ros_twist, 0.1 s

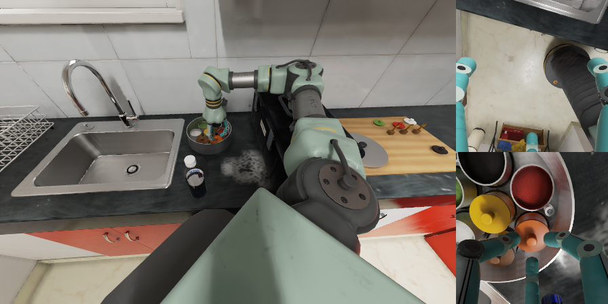R 467 -410 84, 0 0 -100, -97 25 0, 34, tips 0 -26 147, 22 13 147, -21 12 147. L 522 191 435, 0 0 -100, 0 -100 0, 142, tips 0 82 147, 71 -41 147, -71 -41 147. Base. Head -48 48. Camera 79 -61 545, 45 -50 -75, -74 -67 0

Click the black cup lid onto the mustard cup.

right_twist: {linear: {x: -0.051, y: 0.154, z: 0.167}, angular: {x: 0.00, y: 0.00, z: 0.00}}
right_gripper: {position: 0.022}
right_thumb: {thumb_x: 0.000, thumb_y: -0.059, thumb_z: 0.020}
right_index: {index_x: 0.081, index_y: 0.042, index_z: 0.031}
right_middle: {middle_x: -0.062, middle_y: 0.042, middle_z: 0.032}
left_twist: {linear: {x: 0.000, y: 0.000, z: 0.000}, angular: {x: 0.00, y: 0.00, z: 0.00}}
left_gripper: {position: 0.142}
left_thumb: {thumb_x: 0.000, thumb_y: 0.000, thumb_z: 0.000}
left_index: {index_x: 0.000, index_y: 0.000, index_z: 0.000}
left_middle: {middle_x: 0.000, middle_y: 0.000, middle_z: 0.000}
cmd_vel: {linear: {x: 0.000, y: 0.000}, angular: {z: 0.00}}
head: {pan: 0.00, tilt: 0.00}
